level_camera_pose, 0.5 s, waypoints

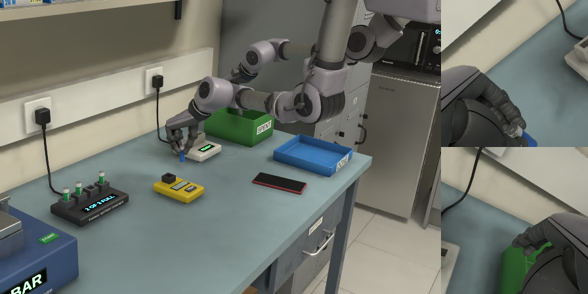R 64 548 1647, 0 100 0, -61 0 79, 96, tips 15 -12 123, 26 105 124, 5 106 125, -16 106 122, -40 102 103. L -67 596 1391, 0 100 0, 84 0 -55, 5, tips 15 -38 124, 22 -60 126, 5 -56 124, -12 -41 57, -27 -39 52. Base. Camera 692, 3 39 92, 100 -7 0
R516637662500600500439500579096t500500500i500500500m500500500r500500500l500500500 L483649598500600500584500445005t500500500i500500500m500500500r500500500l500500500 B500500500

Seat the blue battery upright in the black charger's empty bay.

L464640582500600500583500445000t502488496i499511496m500503498r500499499l500499499
